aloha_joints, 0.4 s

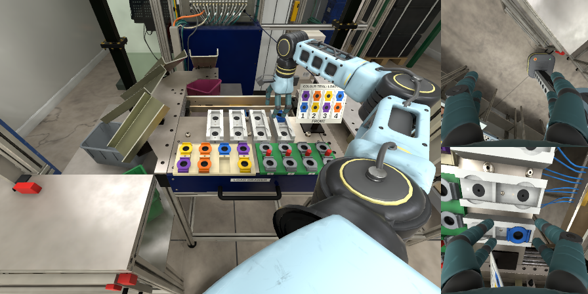R joints 78 88 -76 77 89 -91 24, 402 -595 80, 0 0 -100, 82 -57 0, 64, tips 19 -40 131, 19 40 131, -19 39 131, -19 -40 131. L joints 7 145 2 69 -39 115 -102, 328 463 448, 0 0 -100, 0 -100 0, 112, tips 19 66 131, 19 -66 131, -19 -66 131, -19 66 131. Torso joints 706. Base. Head -42 48. Camera 111 -54 504, 50 -45 -75, -67 -74 0
[0.130, 2.526, 0.029, 1.208, -0.678, 2.009, -1.774, 1.00, 0.019, 0.066, 0.131, 0.019, -0.066, 0.131, -0.019, -0.066, 0.131, -0.019, 0.066, 0.131, 1.359, 1.537, -1.328, 1.348, 1.555, -1.597, 0.420, 0.57, 0.019, -0.040, 0.131, 0.019, 0.040, 0.131, -0.019, 0.039, 0.131, -0.019, -0.040, 0.131, 0.706, 0.000, 0.000, 0.000, -0.732, 0.839]

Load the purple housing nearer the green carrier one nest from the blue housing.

[0.129, 2.526, 0.029, 1.207, -0.678, 2.009, -1.774, 1.00, 0.019, 0.066, 0.131, 0.019, -0.066, 0.131, -0.019, -0.066, 0.131, -0.019, 0.066, 0.131, 1.329, 1.625, -1.317, 1.720, 1.585, -1.583, 0.093, 0.58, 0.019, -0.040, 0.131, 0.019, 0.040, 0.131, -0.019, 0.041, 0.131, -0.019, -0.040, 0.131, 0.706, 0.000, 0.000, 0.000, -0.730, 0.838]
